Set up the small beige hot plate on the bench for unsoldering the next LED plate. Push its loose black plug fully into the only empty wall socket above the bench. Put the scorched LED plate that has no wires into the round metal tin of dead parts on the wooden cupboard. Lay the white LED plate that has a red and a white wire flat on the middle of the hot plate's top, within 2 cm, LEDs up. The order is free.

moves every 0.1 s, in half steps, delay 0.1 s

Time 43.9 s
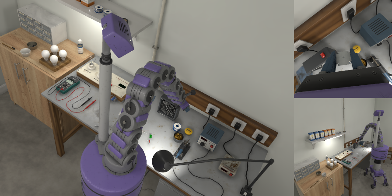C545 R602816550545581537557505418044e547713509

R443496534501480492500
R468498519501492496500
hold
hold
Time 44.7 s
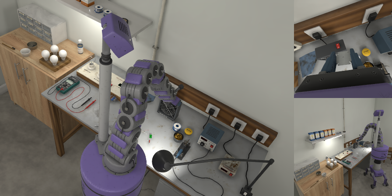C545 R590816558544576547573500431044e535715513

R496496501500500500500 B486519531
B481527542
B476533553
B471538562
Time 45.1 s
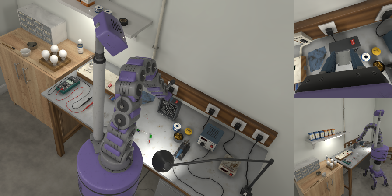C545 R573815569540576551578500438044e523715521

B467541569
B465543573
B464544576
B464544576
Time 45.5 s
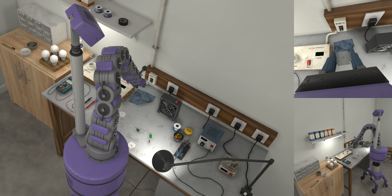C545 R520816598528577558590500457044e477715540

B464544574
B467542570
B470538564
B474533556
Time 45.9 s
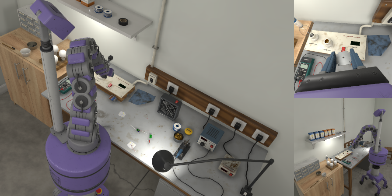C545 R465816612515577563598499478044e439715545

B479528546
B484521535
B490514522
B496506509
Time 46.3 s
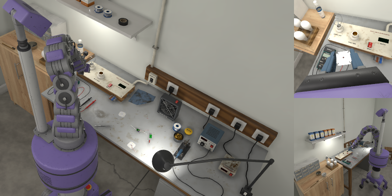C545 R433816614506577564600500491044e419715544

R505496496 B499504502
B500509500
B501518499
B501526499
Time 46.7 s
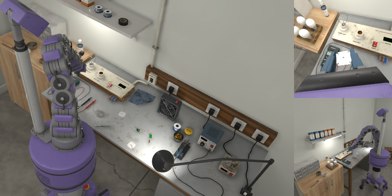C545 R431815613505576564600500492044e417715545

B500534500
B500540501
B500545500
B500550500
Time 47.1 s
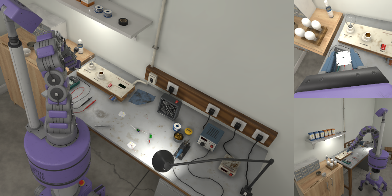C545 R417815623505576564600500492044e400715557

B500555500
B500560501
B500564501
B500567500
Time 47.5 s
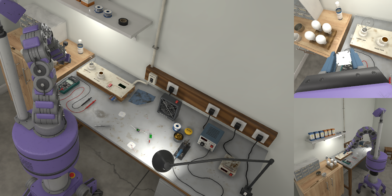C545 R400815635505576564600500492044e385715567

B500570500
B500572500
B500572500
B500572501
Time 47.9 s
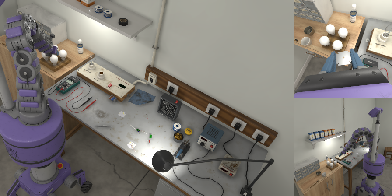C545 R375815653505577564600500492044e360715584

B500570501
B500569500
B500566500
B500563500
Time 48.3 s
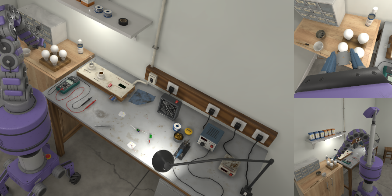C545 R349816671505577564600500492044e335715602

B500559501
B500555501
B500549500
B500543500
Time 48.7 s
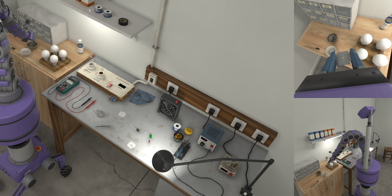C545 R325816687505577564600500492044e310715619

B500537500
B500530500
B500523500
B500515500
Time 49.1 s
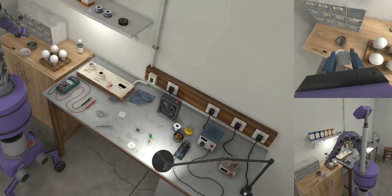C545 R312816695505577564600500492044e299715626

B500507500
hold
hold
hold
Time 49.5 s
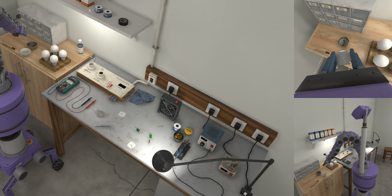C545 R310815697505577564600500492044e298715627

hold
hold
hold
hold
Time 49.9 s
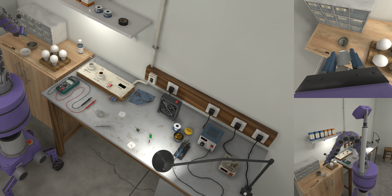C545 R310815697505577564600500492044e297715628

hold
hold
R502514517497498500500
R503532540494498500500
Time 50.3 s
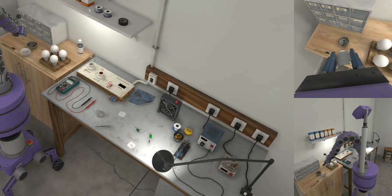C545 R310817698505577564600500493044e297716630

R504550560491496502500
R502554572491494502500
R505560573490494501500
R503558574492494499500
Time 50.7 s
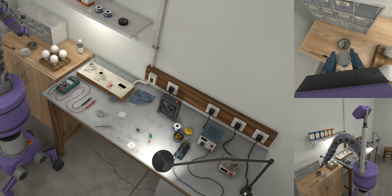C545 R311829713502582557600500496044e306726646

R504562568493496501500
R504572563494498502500
R505576546497498500500
R500574534
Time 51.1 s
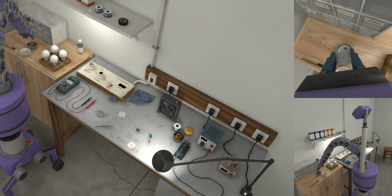C545 R312843726501585552600500498044e312737658

R497562515
R498540507
R500518500
hold
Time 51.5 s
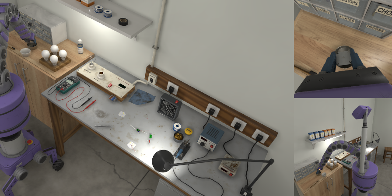C545 R312856730501585553600500499044e310751665

R500496497
hold
R500496497500500500510
R500496497500500500509
hold
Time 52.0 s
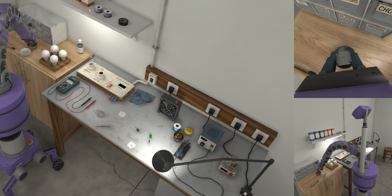C545 R312856730501585553600500499051e310751665

hold
hold
hold
R507488508
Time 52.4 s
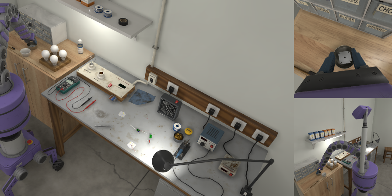C545 R312856730501585553600500499053e310751664

R516476515
R538456520499504498500
R558440518498510494500
R581432501496514490500
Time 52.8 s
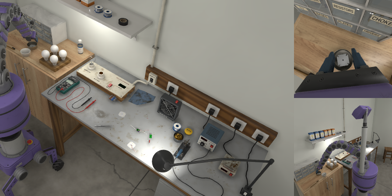C545 R316851733502585552600499498053e315748665

R596434483497514487500
R603442463497516487500
R603450451497516487500
R601458439498516489500
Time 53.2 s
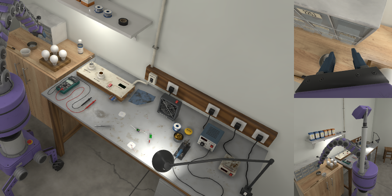C545 R338837729515586549599490486053e324734659

R598464433498516489500
R596464430499514490500
R595470423498514491500
R595472423499514493500
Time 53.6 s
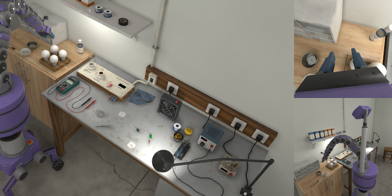C545 R356830716526585547596484477053e328728652

R593474422501512492500
R591478416501512492500
R590476417502512493500
R587478417503512495500
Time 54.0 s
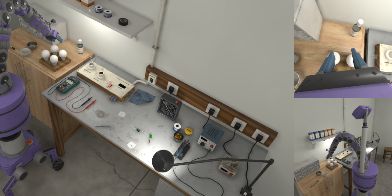C545 R378824697535583544592478467053e335722641

R585480415503512497500
R583482412503510497500
R583482412506510498500e548490458
R583484412506510498500
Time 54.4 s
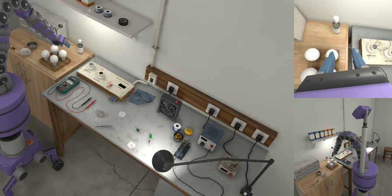C545 R396820678541580543589477460053e344719631

R582486408504510499500
R579486408507508499500
R579488408507508499500
R576490408507508502500e574492439
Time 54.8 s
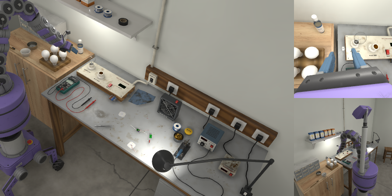C545 R413818659544578545585479453053e356717620

R573492405507508502500e571496438
R571494404507508502500e565500438
R571494404507508502500
R572494403508508503500
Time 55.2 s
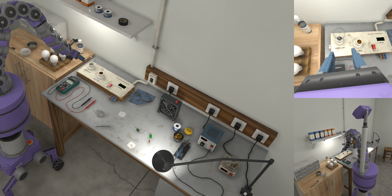C545 R428817639545576546583483447053e372716605

R568496401508508503500
R565498398508508503500e575502403
R561500399508506503500e571504396
R560502398508506503500e564510397
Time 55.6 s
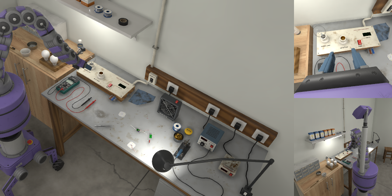C545 R443816618545575548580489441053e388717583

R560502398507506502500e555512399
R555502399507506502500e549516404
R551506397507506505500e545518411
R547510396507506505500
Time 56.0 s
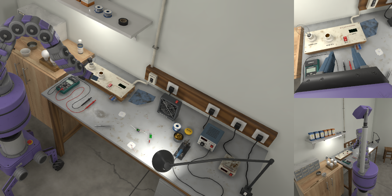C545 R454817598546573551578494438053e396719566

R546510394507506502500
R539516395506506500500
R534518396503504500500
R525516410
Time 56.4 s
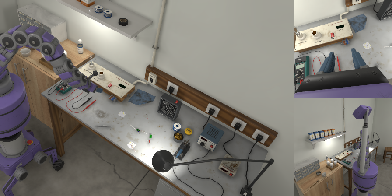C545 R465822572546572552576500435053e406726544

R516514427
R507506459
R499500487
hold
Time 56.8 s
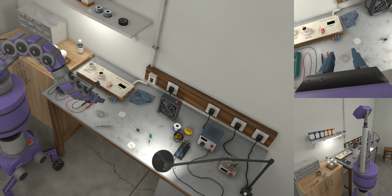C545 R468825559545572553576500435053e408729536

hold
hold
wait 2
R496498501
hold
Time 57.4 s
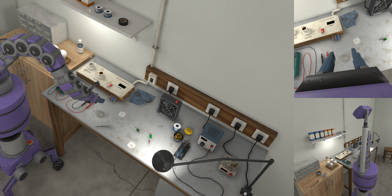C545 R468825560546572552575500434053e407729536

R496496501
hold
hold
B499498500
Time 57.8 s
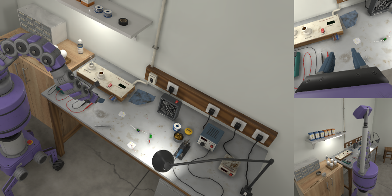C545 R468825560546572552575500434053e407729536

B497491500
B494480500
R502500493501500502500 B490469500
B486459499
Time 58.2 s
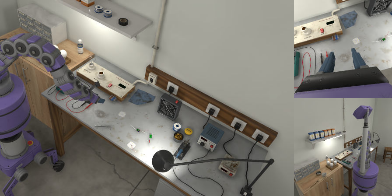C545 R469824558546572552575499434053e410729533

B484451499
B482445499
B481440500
B480438500
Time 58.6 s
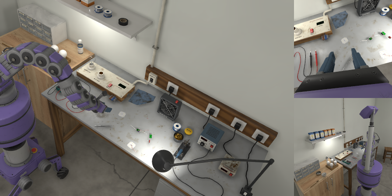C545 R485825536546572552575500434053e428730509

B479437499
B479439499
B480441499
B482444499
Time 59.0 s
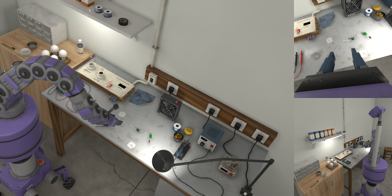C545 R501825516546572552575500434053e440729492

B484451499
B486458500
B489467500
B493477500
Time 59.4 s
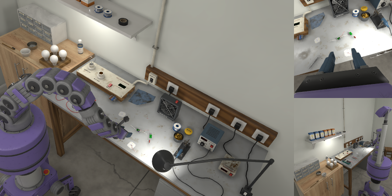C545 R516825496546572552575501434053e455728472

B496489500
hold
hold
hold
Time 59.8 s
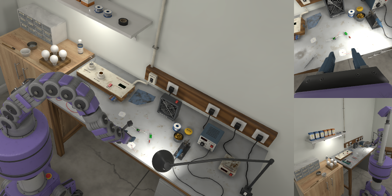C545 R518824492546572552575500434053e456728470

hold
hold
hold
hold
